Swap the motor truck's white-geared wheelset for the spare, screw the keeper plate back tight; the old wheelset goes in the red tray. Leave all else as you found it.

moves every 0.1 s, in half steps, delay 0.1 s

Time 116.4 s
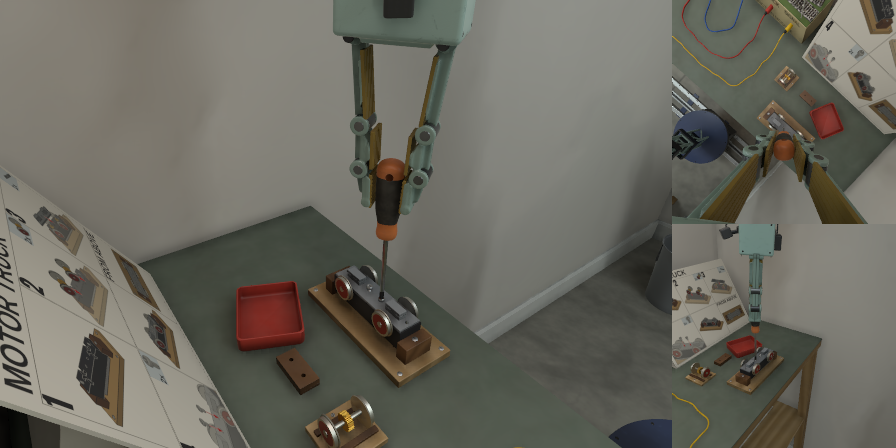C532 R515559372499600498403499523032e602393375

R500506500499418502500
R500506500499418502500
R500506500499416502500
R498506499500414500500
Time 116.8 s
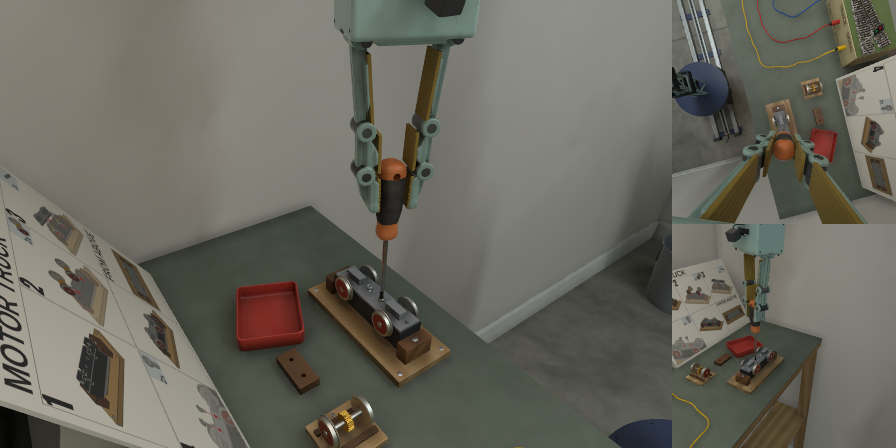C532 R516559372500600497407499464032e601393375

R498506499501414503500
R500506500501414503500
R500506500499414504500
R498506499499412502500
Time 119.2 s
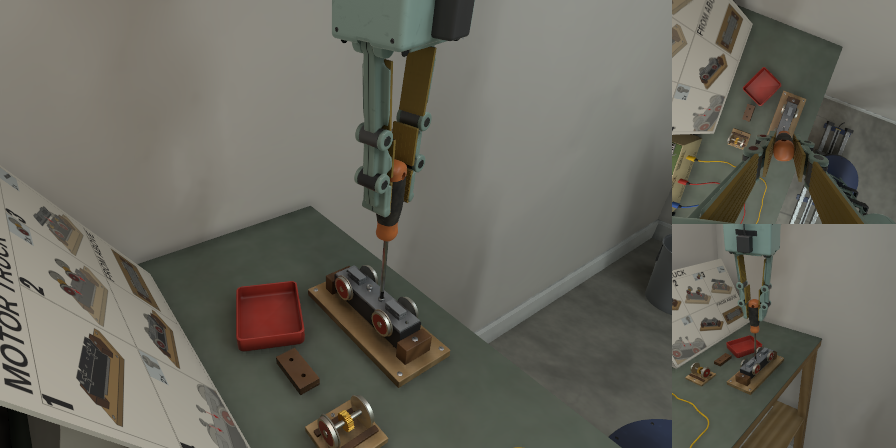C532 R515559372499600503562499578032e601393372

R500506500500434500500
R500506500500466500500
hold
hold
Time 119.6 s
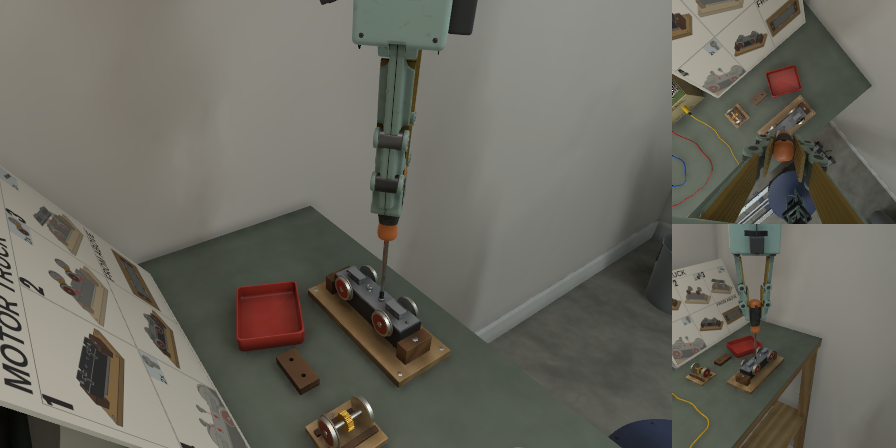C532 R515559372498600502523499597032e602392373

hold
R500502500
R500498500499504502500
R500496500499530502500
R500496500499560502500
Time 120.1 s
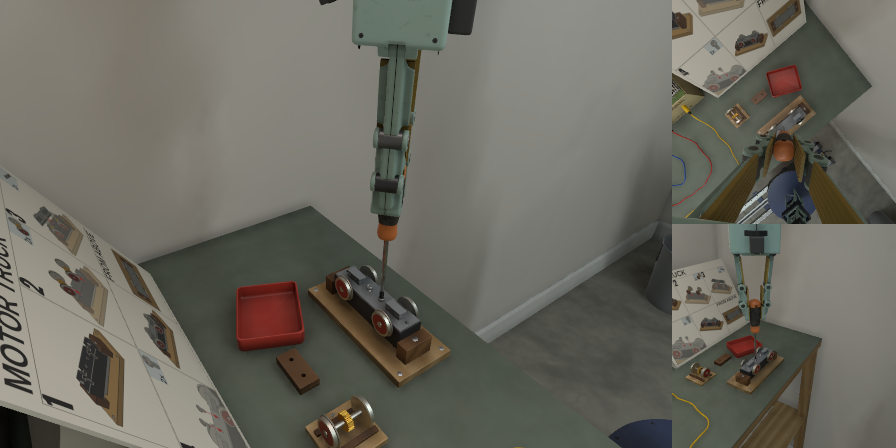C532 R515559372498600502524499597032e602392373

R500498500500576500500
R500500500500580500500
R500500500500580500500
R500500500500580500500
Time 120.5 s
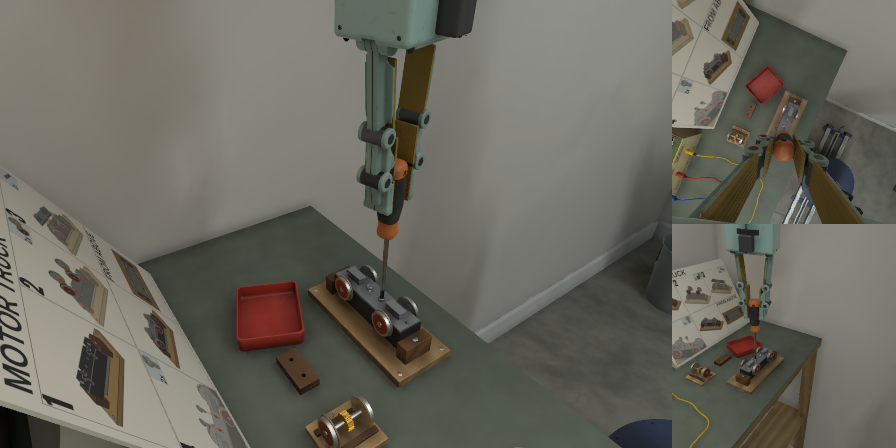C532 R515558372499600502574499567032e602393372

R500500500500580500500
R500500500500580500500
R500500500500582500500
R500500500500584500500
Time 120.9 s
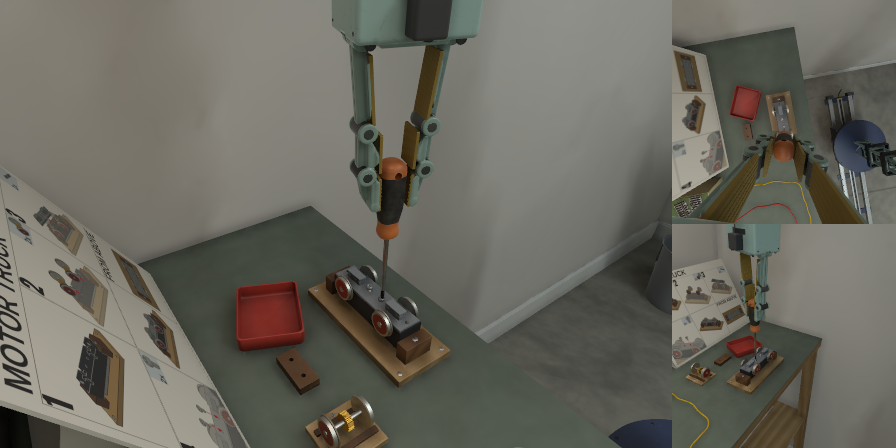C532 R515558372500600503598499521032e601393372

R500500500500584500500
R500500500498584499500
R500500500498584499500
R501500498497584501500
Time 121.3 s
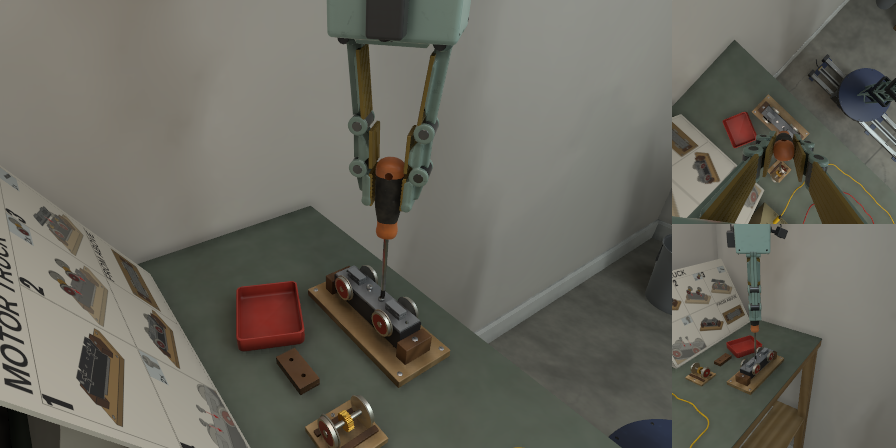C532 R515558372502600502591499459032e600394372

R501500498499584502500
R501502498497584501500
R502502501498584499500
R502502501498584499500
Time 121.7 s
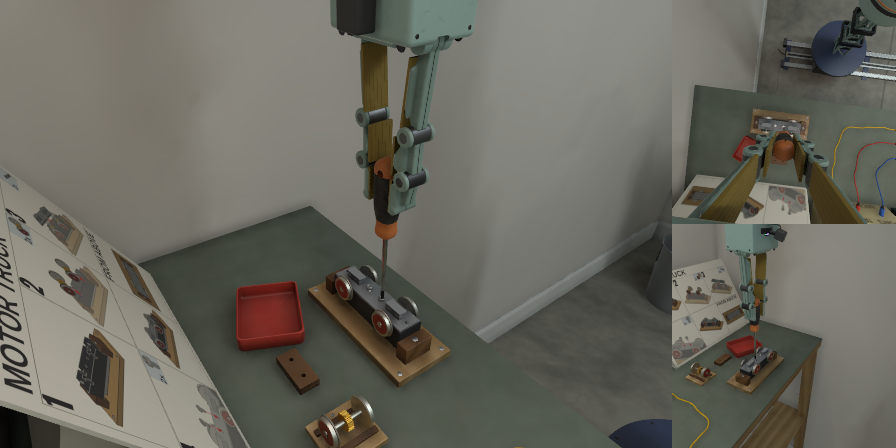C532 R515558372502600501549500413032e600394373

R501502498498584499500
R501502498497584501500
R501502498496582499500
R500502500496582499500
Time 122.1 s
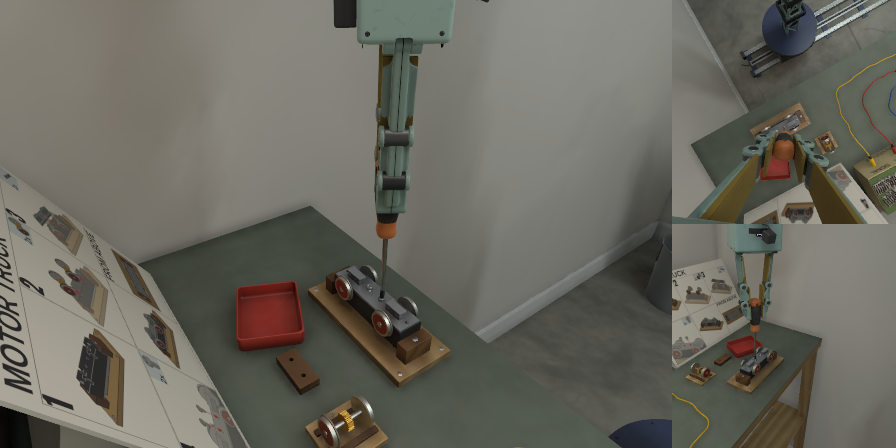C532 R515558372502600500489500401032e601393373

R498500499496584499500
R498500499497584501500
R500500500497582501500
R498500499497582501500
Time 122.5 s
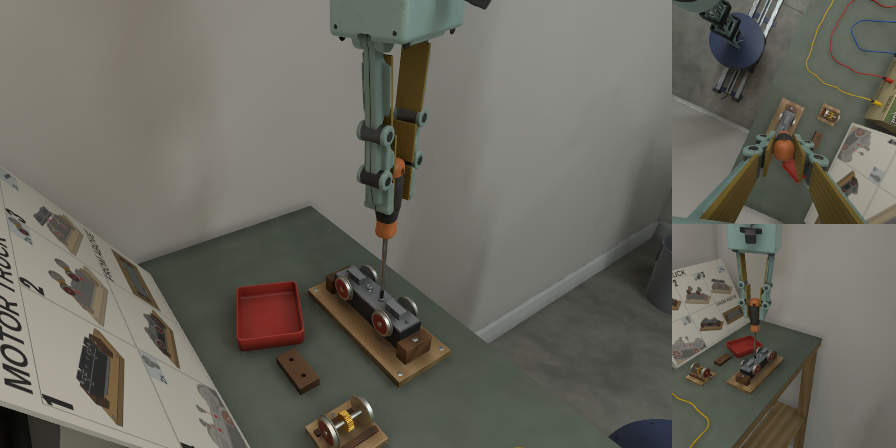C532 R516558372501600498432499426032e601393374

R498500499497580501500
R499502497499580502500
R500502500499580502500
R498500499499580502500
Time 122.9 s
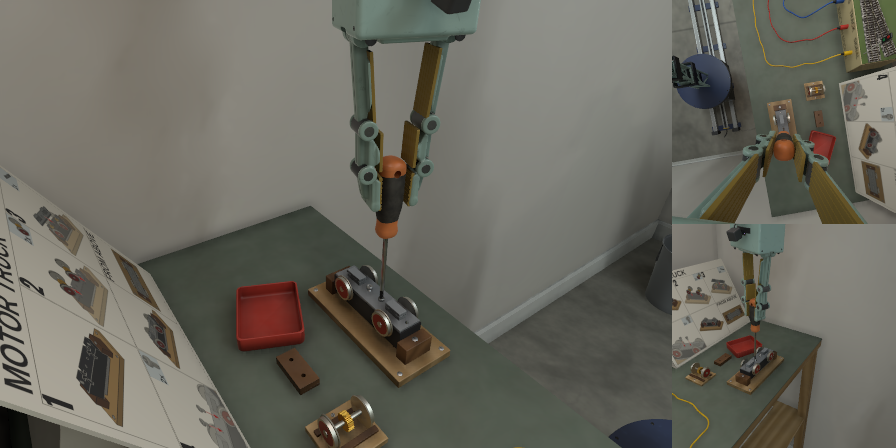C532 R516558372499600498402499478032e602393374

R498500499497578501500
R500502500499572502500
R500506500499546502500
R500510500499512502500
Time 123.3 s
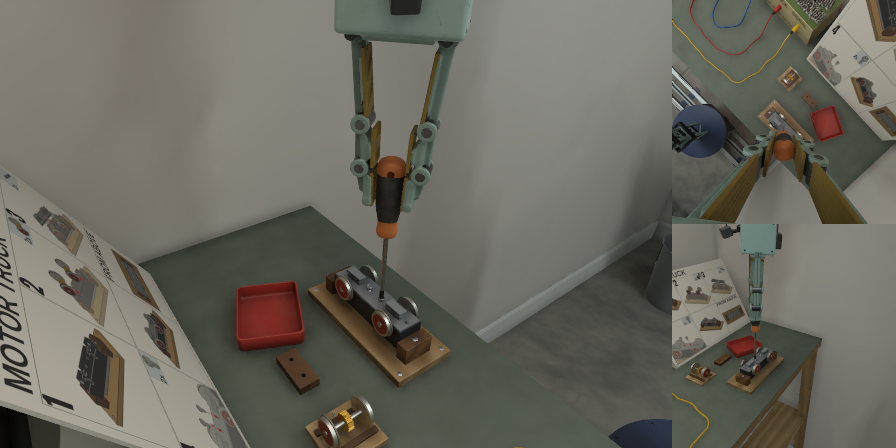C532 R516558372498600498408499539032e602392374

R500508500500470500500
R500506500500436500500
R500506500500422500500
R500506500499418502500
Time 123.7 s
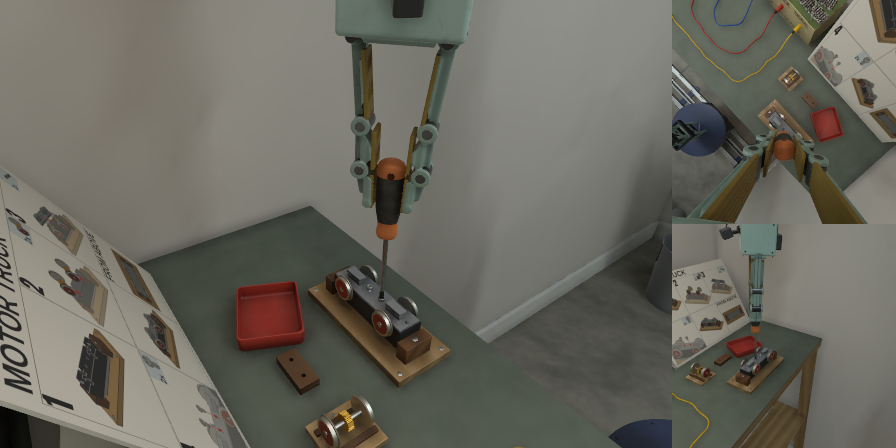C532 R515559372499600498402499520032e602393374

R500506500499418502500
R498506499500416500500
R498506499500414500500
R500506500501414503500
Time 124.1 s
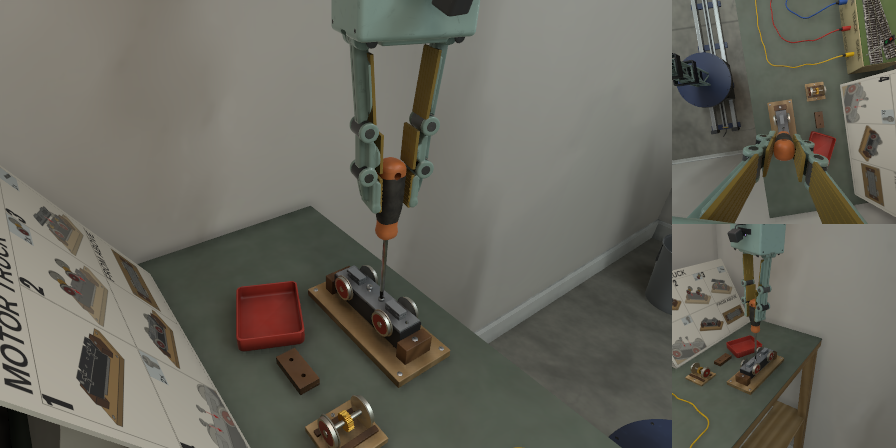C532 R515559372501600497408499461032e601393375

R500506500499414504500
R498506499501414503500
R497506498501414503500
R498506499498414503500
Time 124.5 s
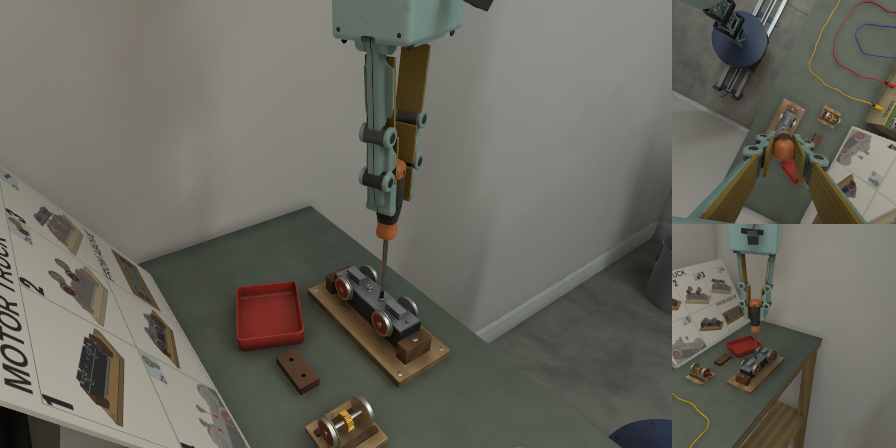C532 R516559372502600498448500414032e600394374

R500506500497412505500
R498506499498414503500
R499506497499414502500
R499506497496414502500
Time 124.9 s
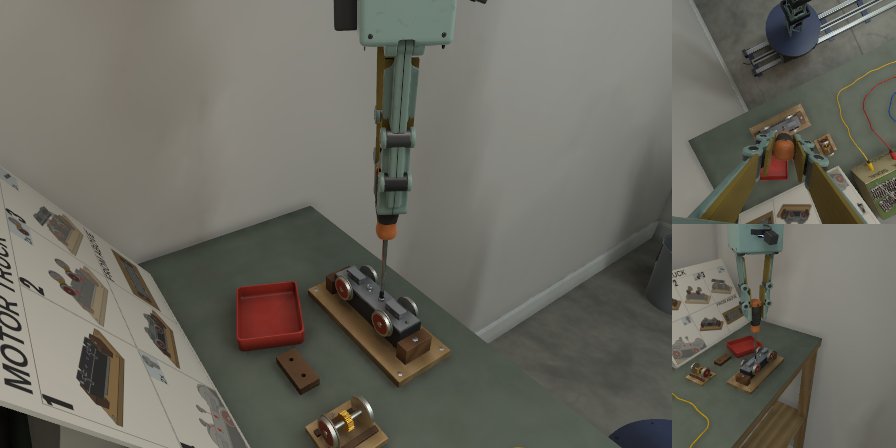C532 R515559372502600501516500401032e600394373

R500506500496414502500
R500506500494414501500
R501506498497414501500
R501506498498412499500
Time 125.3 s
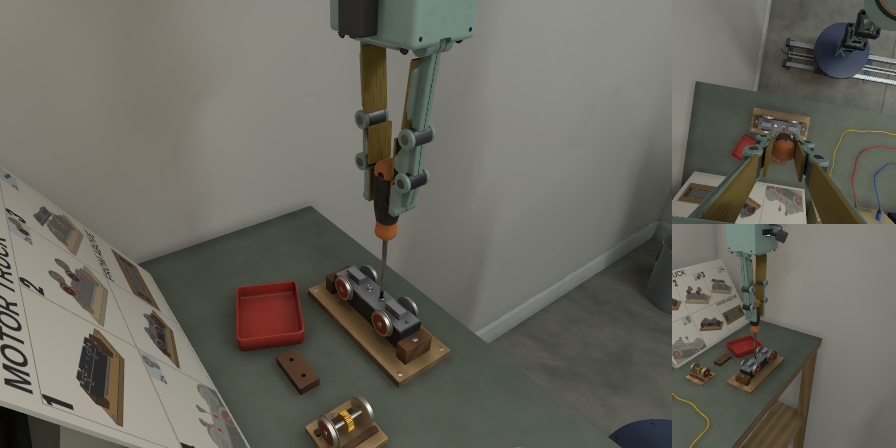C532 R515559372501600501566500425032e600394373

R501506498498412499500
R500506500497414498500
R500506500497414498500
R501506498498414499500
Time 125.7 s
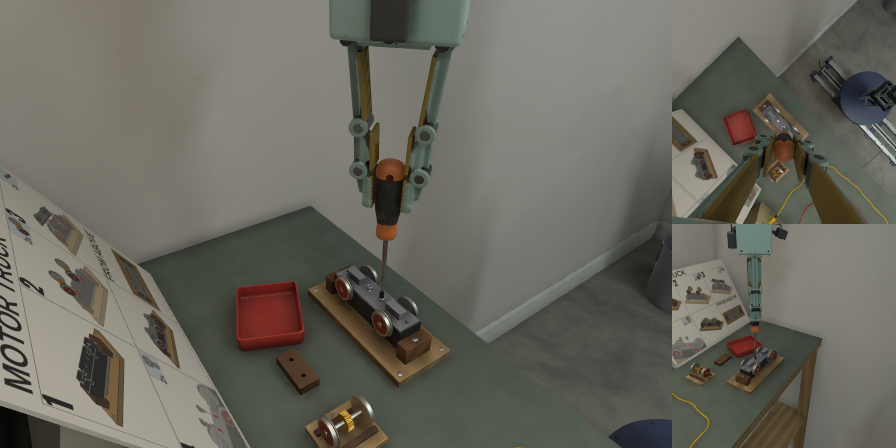C532 R515559372501600502598500478032e601393373

R501506498500416500500
R500506500498416499500
R500506500498418499500
R500506500498418499500
